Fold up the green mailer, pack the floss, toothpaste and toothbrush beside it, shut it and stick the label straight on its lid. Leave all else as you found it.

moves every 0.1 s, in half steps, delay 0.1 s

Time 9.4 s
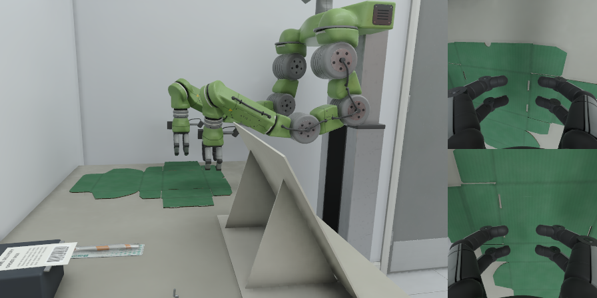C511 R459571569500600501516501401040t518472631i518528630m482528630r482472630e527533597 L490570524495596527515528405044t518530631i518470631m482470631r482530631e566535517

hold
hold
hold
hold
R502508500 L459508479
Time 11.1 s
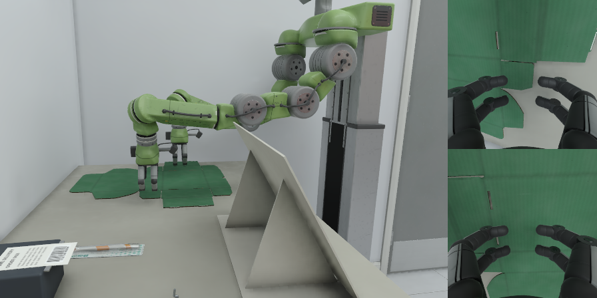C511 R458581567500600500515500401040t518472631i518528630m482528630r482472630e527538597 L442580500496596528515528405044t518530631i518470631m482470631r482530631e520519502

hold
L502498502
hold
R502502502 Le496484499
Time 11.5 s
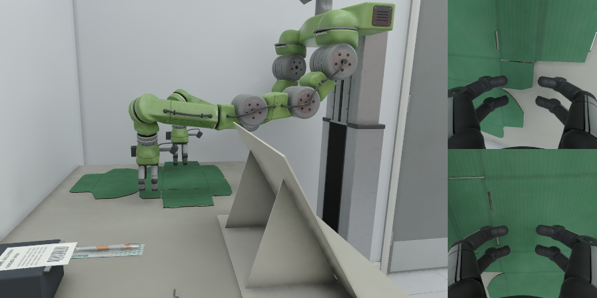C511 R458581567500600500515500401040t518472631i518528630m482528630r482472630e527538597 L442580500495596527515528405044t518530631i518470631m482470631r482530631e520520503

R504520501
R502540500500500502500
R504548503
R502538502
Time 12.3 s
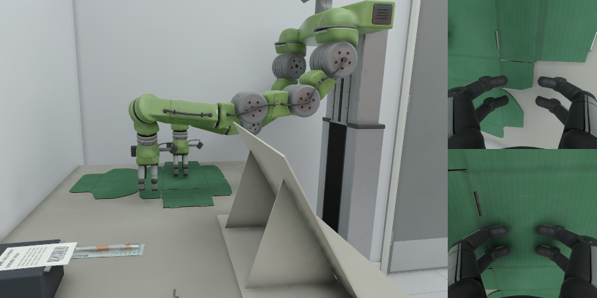C511 R459592567499600500515500401040t518472630i518528629m482528630r482472630e529542598 L442580500495596527515528405044t518530631i518470631m482470631r482530631e520518503

R508522503
Ri500500502
Rt500502501i500498501m500498500r500502500
Rt500504500i500495500m500495499r500505499
Rt500505499i500493499m500493498r500508498
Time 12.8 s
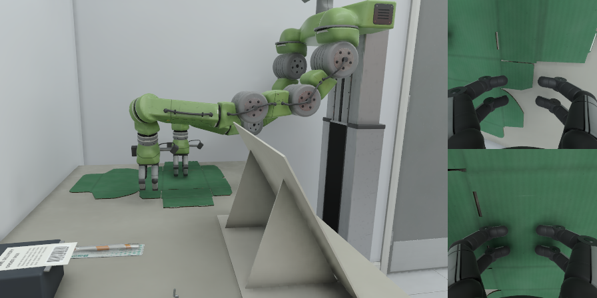C511 R459592567499600500515500401040t518472630i518528629m482528630r482472630e529542598 L442580500495596527515528405044t518530631i518470631m482470631r482530631e520518503

Rm500494499
Rt500502501i500497500m500498500r500502500 L500504502
R508522503i500500502m500501502r500499502 L500524502
R510524504t500499502i500502502m500502502r500497502 L499544504500500498500
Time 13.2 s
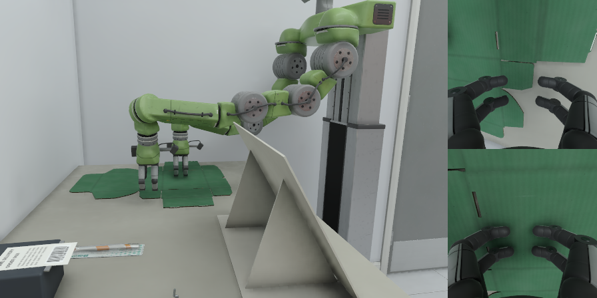C511 R459593567499600500515500401031t518475627i518523627m482522628r482478628e529542598 L442580500495596527515528405044t518530631i518470631m482470631r482530631e520518503

R512528504t500499503m500503502r500496502 L499548506
R514532504t500498503i500503503m500504502 L498536510
R514532504 L498522512
Ri500504503 L498512512
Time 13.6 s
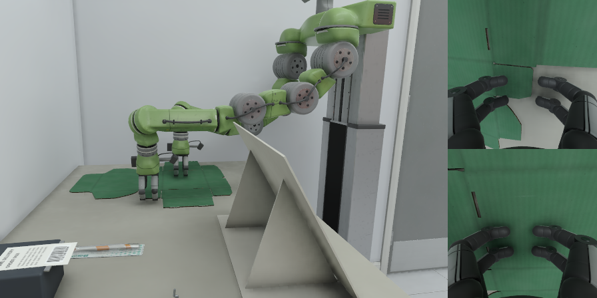C511 R459593567498600500515500401031t518475627i518523627m482522628r482478628e529543598 L442589502496596528515528405044t518530631i518470631m482470631r482530631e519520503

Rm500505503r500495503 L498504512
L500502514
L500502514t500499500
L500502514
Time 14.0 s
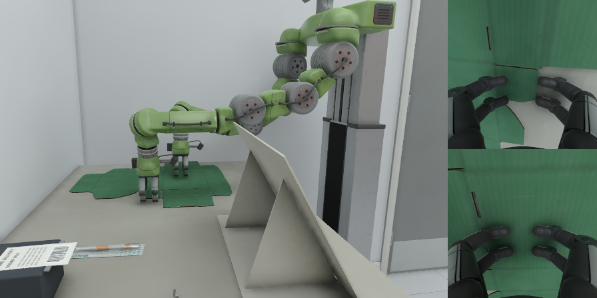C511 R459593567498600500515500401031t518475627i518523627m482522628r482478628e529543598 L442590504496596527515527405045t518531631i518470631m482470631r482530631e519520504

L500500512t500499500i500504499m500504499r500496499
L500498512t500496500i500507498m500507498r500492498
L500486510t500496499i500506498m500506498
Ri500505504 L500474512
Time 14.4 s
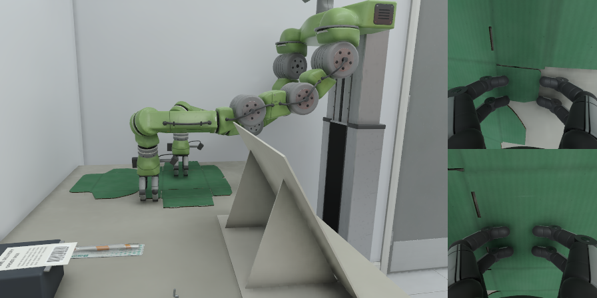C511 R459593567498600500515500401032t518475627i518522627m482522628r482478628e529543598 L442590504496596527515527405042t518533631i518474630m482474630r482532631e519520505

L500466514
L499466518
L499470522
L498472526i500499500m500499500r500493498
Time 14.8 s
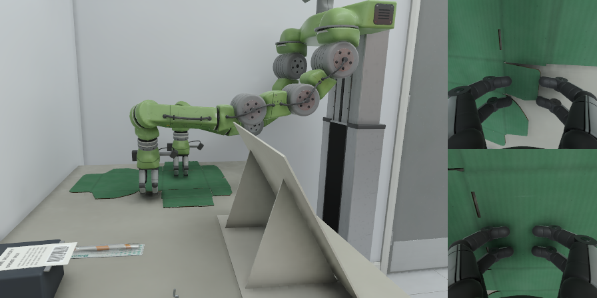C511 R459593567498600500515500401032t518475627i518522627m482522628r482478628e529543598 L441584505496596527515527405039t518532631i518476629m482476629r482531631e519519505

L497474530t500498501i500498501m500498501r500495499
L497476532t500500501i500497501m500497501r500496500
L497480534i500497501m500497501r500497500
L497484534r500498500
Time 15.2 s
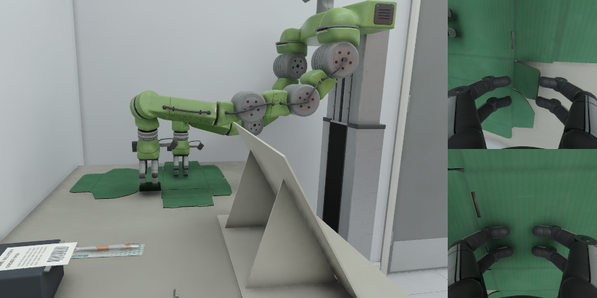C511 R459593567498600500515500401032t518475627i518522627m482522628r482477628e529543598 L441577509496596527515527405040t518531630i518475630m482475630r482530630e519518507

L497490532t500499500i500499500m500499500r500496500
L498496528t500497499i500502499m500502499r500494499
L501508508t500496499
L504520484t500498501i500501500m500501500r500497501
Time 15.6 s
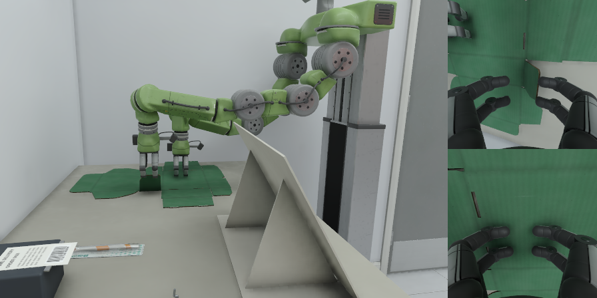C511 R459593567498600500515500401032t518475627i518522627m482522628r482477628e529543598 L440573514496596527515527405040t518529630i518473630m482473630r482529629e519517509

L507528469i500499500m500499500r500500501
L507530465t500502502i500498501m500498501r500501502
L507522467i500498501m500498501r500501501
L505512468i500502501m500502501r500498501
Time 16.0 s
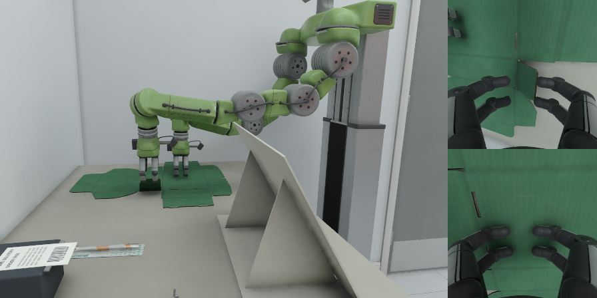C511 R459593567498600500515500401032t518475627i518523627m482522628r482477628e529543598 L441577508496596527515527405038t518528630i518474630m482474630r482527629e519518507

L504520472t500501500i500497501m500497501r500502501
L503538480t500501500
L502540488t500501500
L501528492r500502500
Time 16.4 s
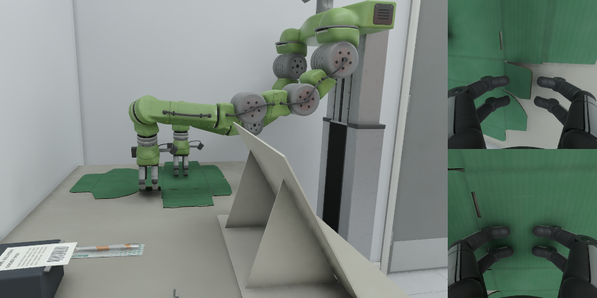C511 R459593567498600500515500401032t518475627i518523627m482522628r482478628e529543598 L442584503496596528515528405042t518529630i518471631m482471631r482528631e519519503

hold
hold
L500500500
hold
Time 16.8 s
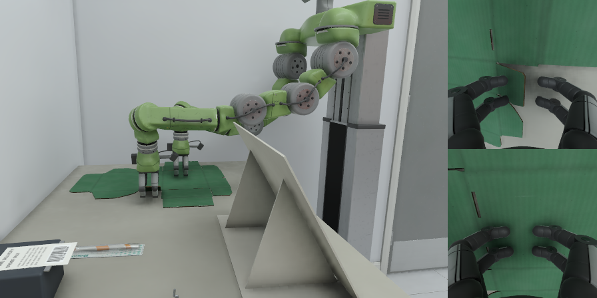C511 R459593567498600500515500401032t518475627i518523627m482522628r482478628e529543598 L442586502496596528515528405043t518530631i518470631m482471631r482530631e519520503

L499502504498500500500
L497512518496500499500
L495522534492502499500
L493514543492502499500
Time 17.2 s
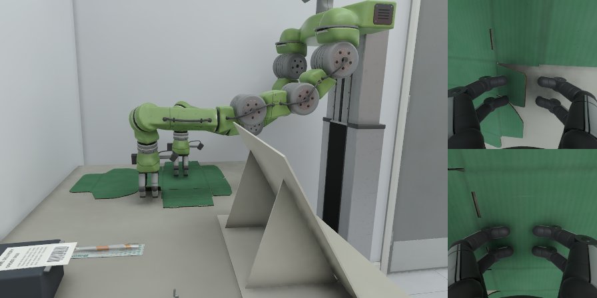C511 R459593567498600500515500401032t518475627i518523627m482522628r482477628e529543598 L442588504497597526515526405043t518530631i518470631m482470631r482530631e519521505

L493492547492500499500
L493468547490500498500
L493452547488500498500
L491452555
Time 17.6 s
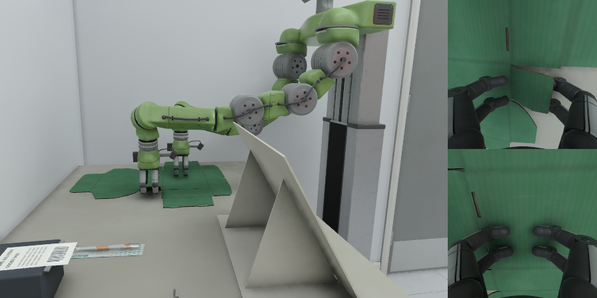C511 R459593567498600500515500401032t518475627i518523627m482522628r482478628e529543598 L440585513498598519514519403043t518530631i518470631m482470631r482530631e518520512

L490462563
L489480569
L491500573r500499500
L491524569
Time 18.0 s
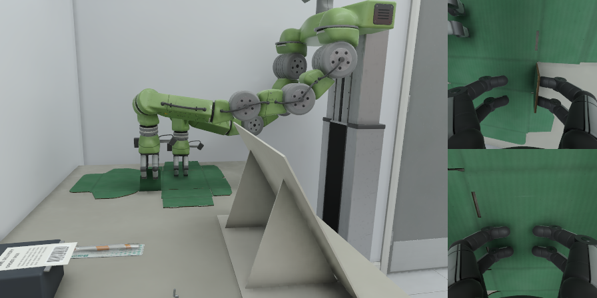C511 R459593567498600500515500401032t518475627i518523627m482522628r482478628e529543598 L438579526498599517514517403044t518530631i518470631m482470631r482530631e516518519

L491538561
L493544545
L497542530
L500532516
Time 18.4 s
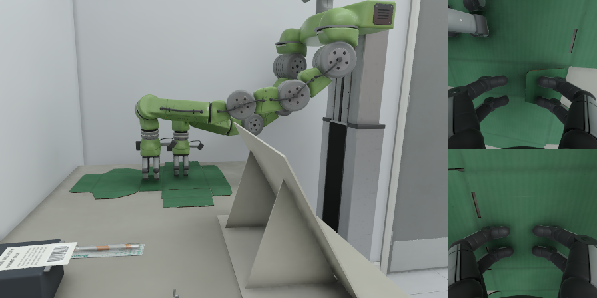C511 R459593567498600499515500401032t518475627i518523627m482522628r482478628e529543598 L437585536498599517514517403043t518530631i518470631m482470631r482530631e515517523

L499522508
L499514504
L502512502
L502510500
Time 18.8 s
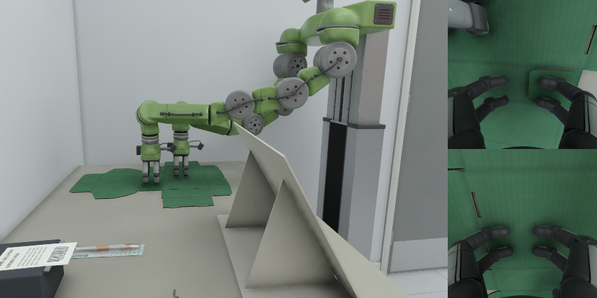C511 R459593567498600500515500401032t518475627i518523627m482522628r482477628e529543598 L436588538498599517515517403043t518530630i518470631m482470631r482529629e514517524

L502504498
L504484488t500500502r500501502
L506460473
L508446451
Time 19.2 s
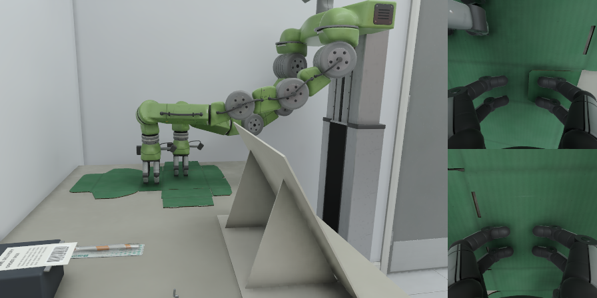C511 R459593567498600499515500401032t518475627i518523627m482523628r482478628e529543598 L437586537498599517514517403043t518530631i518470631m482470631r482529631e515518523

L510450437500500500500t500500499
L513448443498500500500
L515444458494502497500
Re508514503 L520450473492506499500e511480494
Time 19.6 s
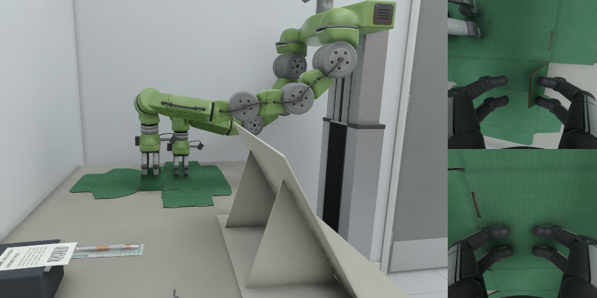C511 R459593567498600500515500401032t518475627i518523627m482523628r482478628e529543598 L439575526497599516514517402043t518530630i518470631m482470631r482530631e518517518

L531464485492512499500r500500499
L557484499492526501500
L578498508490540502500
L599508513485552504500
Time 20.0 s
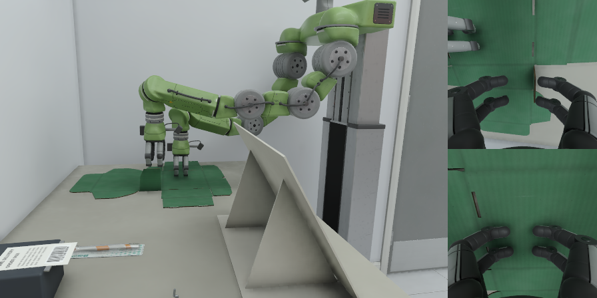C511 R459593567498600499515500401032t518475627i518523627m482523628r482478628e529543598 L445569523498599512505512401043t518530630i518470631m482470631r482530631e523518518

L607508515485558504500
L613510515485560504500
L613512517485560504500
L613512517483560503500
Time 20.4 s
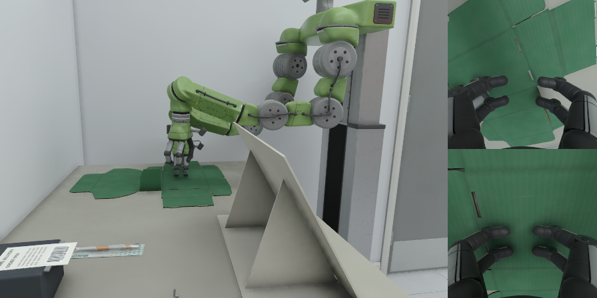C511 R459593567498600499515500401032t518475627i518523627m482523628r482478628e529543598 L470570525495600502462500407043t518530630i518470631m482470631r482530630e550528522

L608512519483560503500
Re510510504 L601512528485560504500e603534504
L589516540487560504500
L569520561487560508500
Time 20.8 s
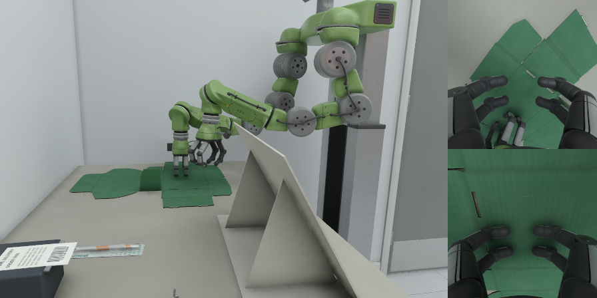C511 R459593567498600499515500401032t518475627i518523627m482523628r482478628e529543598 L489572529490599495432489428043t518530630i518470631m482470631r482530630e567532523

L550522581488560510500
L531526598492560511500
L518526604494556511500
L509520586496544510500
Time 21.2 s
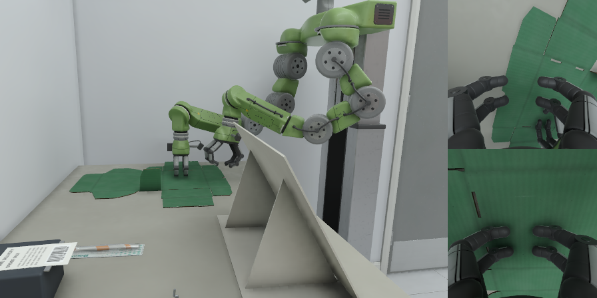C511 R459593567498600499515500401032t518475627i518523627m482523628r482478628e529543598 L500576544480598492409479463043t518530630i518470631m482470631r482530630e581538523

L503512557499528508500
L502508529501514504500
hold
hold
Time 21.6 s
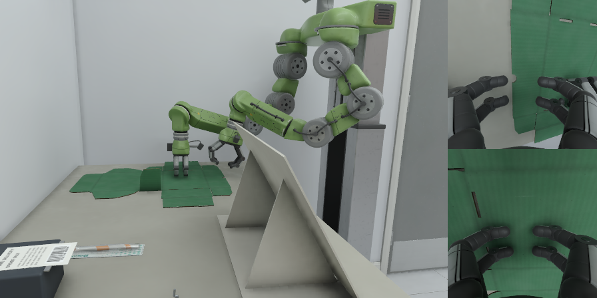C511 R459593567498600499515500401032t518475627i518523627m482523628r482478628e529543598 L501579558473596496405472486043t518530630i518470631m482470631r482530630e582540524

hold
hold
hold
L496502497
hold
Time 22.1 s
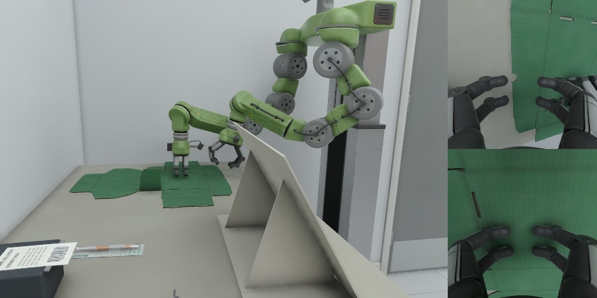C511 R459593567498600499515500401032t518475627i518523627m482523628r482478628e529543598 L501579557473596496405473485043t518530630i518470631m482470631r482530630e582540524

hold
hold
R516536504 L500528502
R517540505 L500552502
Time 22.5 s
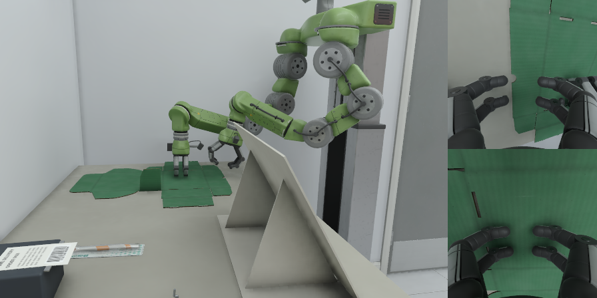C511 R459593567498600499515500401032t518475627i518523627m482523628r482478628e529543598 L501579557473596496405473485043t518530630i518470631m482470631r482530630e582541524

R521542505 L496554499
R523544506 L492536499
L490524498
L490512498
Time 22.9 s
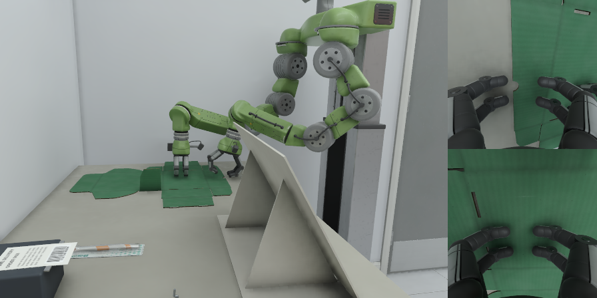C511 R459593567498600499515500401032t518475627i518523627m482523628r482477628e530543598 L500589557473596496405473485043t518530630i518470631m482470631r482530630e583544523

L488506498
L486502498
L482502497
R521546505 L482502497
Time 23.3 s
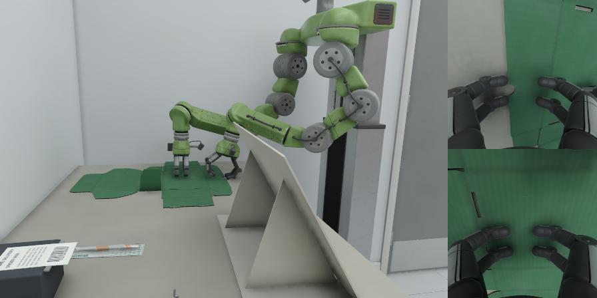C511 R459593567498600499515500401032t518475627i518523627m482523628r482477628e530543598 L498590557473596496405473485043t518530630i518471631m482471631r482530630e581545524

Li500501500m500501500
L490504498498500502500
Li500504499m500504499
Li500505499m500505499
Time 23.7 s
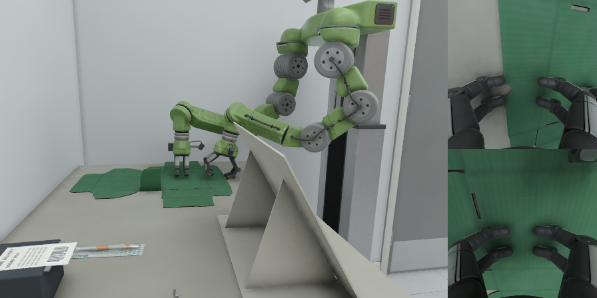C511 R460593567497600499515500401032t518475627i518523627m482523628r482477628e530543598 L496590557474596496405473485047t518530630i518467631m482467631r482530630e580544525

Li500506500m500506500
L490500498i500507500m500507500
L490496498
L490492498i500508499m500508499
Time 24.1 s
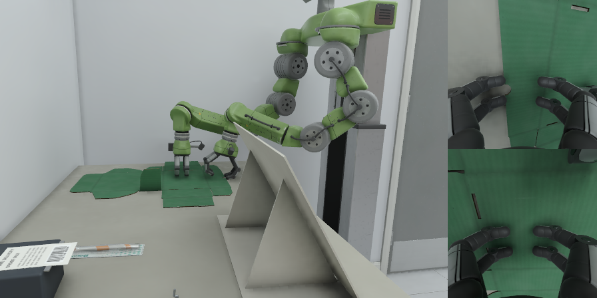C511 R460593567497600499515500401032t518475627i518523627m482523628r482477628e530543598 L496590557474596496405473486047t518530630i518467631m482467631r482530630e580544525

L490486498
L488482500i500509498m500509498
L488482500i500510498m500510498
L486482498
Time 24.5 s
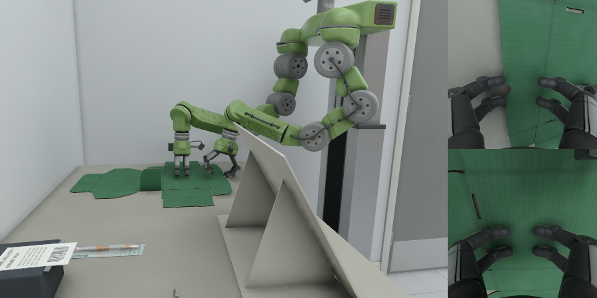C511 R460593567497600499515500401032t518475627i518523627m482523628r482476628e530543598 L496588557474596495405473486047t518530630i518467632m482467632r482530630e579544525

L484482498i500511497m500511497
L482480499i500511497m500511497
L480480499i500512496
L478478497i500513496m500513496
